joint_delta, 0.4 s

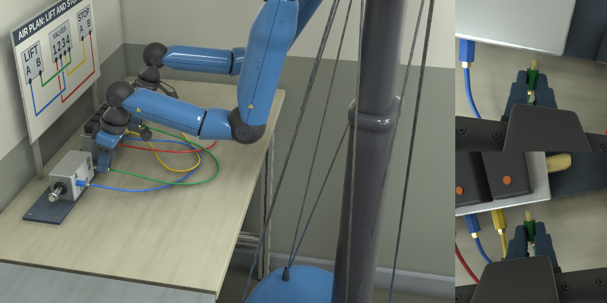R joints -32 24 75 0 -80 19, 568 83 62, 28 16 -95, 23 -97 -10, 14. L joints 16 4 102 2 -89 -3, 511 330 61, 29 5 -96, 22 -98 1, 14. Torso joints 775. Base. Camera -397 1483 925, 37 -78 -50, -90 -43 0

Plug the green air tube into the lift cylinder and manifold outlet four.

R507531449502519493486 L501529463502506498486
